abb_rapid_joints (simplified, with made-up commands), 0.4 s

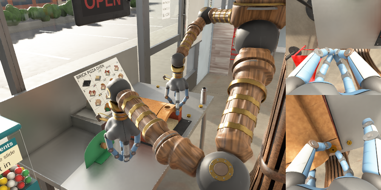R joints 41 90 -123 125 69 -63 -116, 491 -144 124, 0 0 -100, -91 -42 0, 26, tips 0 -23 179, 122 0 175, -1 23 179, -121 0 176. L joints 98 62 -96 127 64 -102 163, 452 478 199, 0 0 -100, 71 -71 0, 5, tips 0 12 179, 13 0 180, 0 -12 179, -14 0 180. Torso joints 452. Base. Camera 31 1024 787, 47 -77 -43, -86 -50 -4
T_ROB_R: MoveAbsJ [40.7,90.2,-123.4,124.8,69.4,-62.8,-115.6], v10, fine, tool0;
T_ROB_R: g_MoveTo 26.4;
T_ROB_R: Set_thumb [0.0,-22.8,178.9];
T_ROB_R: Set_index [122.3,-0.4,174.7];
T_ROB_R: Set_middle [-0.8,23.3,178.8];
T_ROB_R: Set_ring [-120.7,0.1,175.5];
T_ROB_L: MoveAbsJ [97.5,61.5,-95.7,126.6,63.7,-102.2,162.6], v10, fine, tool0;
T_ROB_L: g_MoveTo 5.1;
T_ROB_L: Set_thumb [0.0,12.3,179.3];
T_ROB_L: Set_index [12.9,0.0,179.6];
T_ROB_L: Set_middle [-0.3,-12.4,179.0];
T_ROB_L: Set_ring [-13.6,0.1,179.9];
Set_torso [452.3];
Set_base [0.0,0.0,0.0];

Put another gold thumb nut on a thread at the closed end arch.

T_ROB_R: MoveAbsJ [46.5,94.9,-119.9,130.7,73.1,-64.2,-113.4], v200, fine, tool0;
T_ROB_R: g_MoveTo 37.0;
T_ROB_R: Set_thumb [0.0,-28.2,178.8];
T_ROB_R: Set_index [139.9,-0.4,163.0];
T_ROB_R: Set_middle [-0.3,28.4,178.8];
T_ROB_R: Set_ring [-139.9,0.1,162.4];
T_ROB_L: MoveAbsJ [97.6,61.5,-95.7,126.8,63.7,-102.2,162.7], v10, fine, tool0;
T_ROB_L: g_MoveTo 4.0;
T_ROB_L: Set_thumb [0.0,11.7,178.9];
T_ROB_L: Set_index [11.9,0.2,179.1];
T_ROB_L: Set_middle [0.5,-12.0,178.8];
T_ROB_L: Set_ring [-12.1,-0.1,179.3];
Set_base [0.1,0.1,0.0];
